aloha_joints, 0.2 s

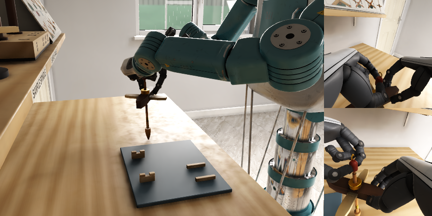R joints 18 32 -42 123 1 -77 93, 454 -130 155, 26 45 -85, 86 -51 -1, 19, tips 15 29 124, 23 63 126, 6 63 125. L joints 54 16 -64 74 94 -42 12, 474 -94 198, -44 -65 -61, -82 57 -2, 3, tips 18 -34 106, 19 -58 108, 7 -45 63. Torso joints 399. Base. Camera 582 716 388, -18 -93 -33, -98 19 1
[0.947, 0.274, -1.117, 1.293, 1.636, -0.730, 0.215, 0.03, 0.018, -0.034, 0.106, 0.019, -0.058, 0.108, 0.007, -0.045, 0.063, 0.321, 0.554, -0.727, 2.145, 0.014, -1.338, 1.631, 0.20, 0.015, 0.029, 0.124, 0.023, 0.063, 0.126, 0.006, 0.063, 0.125, 0.399, 0.000, 0.000, 0.000]

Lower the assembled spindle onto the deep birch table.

[0.947, 0.274, -1.118, 1.293, 1.635, -0.729, 0.216, 0.00, 0.020, -0.051, 0.096, 0.022, -0.039, 0.096, 0.007, -0.045, 0.064, 0.320, 0.555, -0.726, 2.146, 0.014, -1.337, 1.631, 0.05, 0.019, 0.055, 0.115, 0.021, 0.046, 0.120, 0.006, 0.054, 0.122, 0.399, 0.000, 0.000, 0.000]
